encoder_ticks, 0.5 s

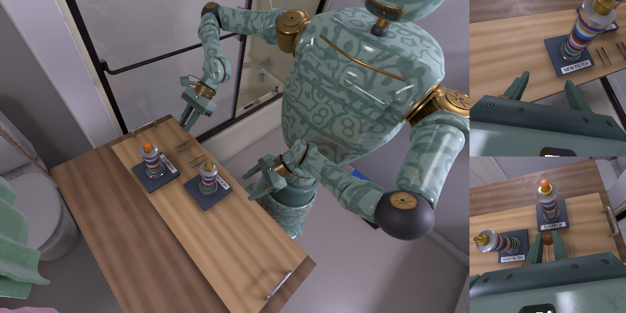R joints 66 75 -78 135 56 -74 -92, 456 -297 1029, 67 4 -74, 6 -100 0, 20. L joints 89 15 -122 122 44 -82 -54, 401 -14 939, 60 -31 -74, -49 -87 -2, 71. Torso joints 388. Base. Camera 734 177 1597, -46 -38 -80, -74 67 11
2800,2906,1162,3581,2683,1201,1004,20,3066,2217,660,3433,2548,1115,1432,71,388,0,0,2048

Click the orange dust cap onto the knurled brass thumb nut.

2853,2731,1170,3558,2774,1188,858,10,3066,2217,660,3434,2547,1115,1432,71,388,0,0,2048
